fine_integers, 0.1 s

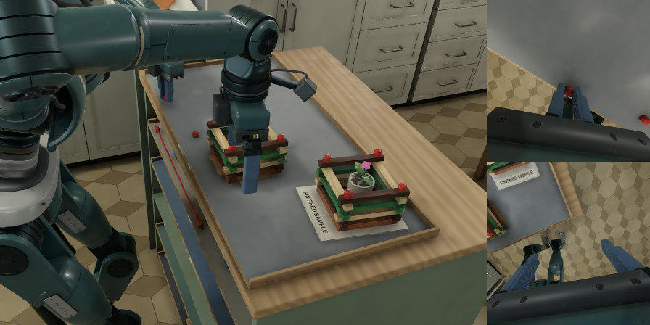R 366 -311 290, 0 0 -100, 0 -100 0, 110. L 291 328 38, 0 0 -100, 53 -85 0, 16. Base. Camera 221 -937 781, 18 77 -61, 98 -19 5
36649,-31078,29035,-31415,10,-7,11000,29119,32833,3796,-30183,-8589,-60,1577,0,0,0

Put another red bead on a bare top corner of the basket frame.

36661,-31086,29027,-31414,9,-5,11000,31422,30536,6687,-30152,-8435,-71,0,-1,-2,-5
